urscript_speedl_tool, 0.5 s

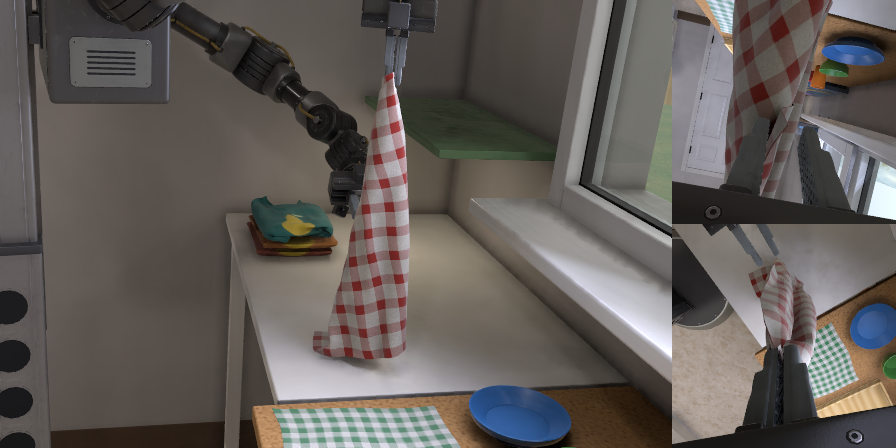R 102 169 1220, 0 100 0, 99 0 -10, 3. L 95 436 1302, 19 35 -92, 98 0 21, 24. Base. Camera 1386, 3 32 95, 100 -8 0

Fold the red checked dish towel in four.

speedl(in_tool([0.000, 0.000, 0.000, 0.00, 0.00, 0.00]), a=5) # right
rq_move(251) # right
speedl(in_tool([-0.001, -0.002, 0.007, 0.00, -0.01, 0.01]), a=5) # left
rq_move(199) # left
set_base([0.000, 0.000, 0.000])
